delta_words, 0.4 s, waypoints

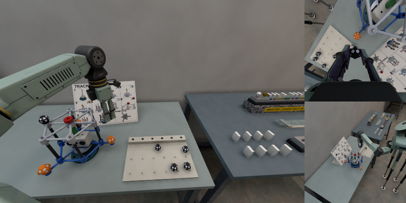R -199 327 391, 1 100 0, -71 0 71, 30. Base. Camera 580, 0 55 83, 100 0 0

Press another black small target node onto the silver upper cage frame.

R left 133 up 22 away 44 ccw 10 close 30
